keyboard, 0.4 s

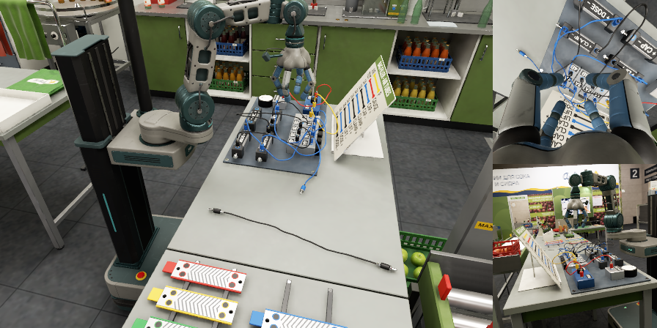R 156 500 1107, 2 100 -7, 48 5 87, 60, tips 0 -40 158, 39 0 158, 0 39 157, -39 0 157. Base. Camera 1584, 0 59 81, 100 1 0

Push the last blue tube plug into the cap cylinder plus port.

> a10 f8 s34 i4 e29 x10 thumb 0 2 -1 index -3 0 -1 middle 0 -4 -1 ring 4 0 0
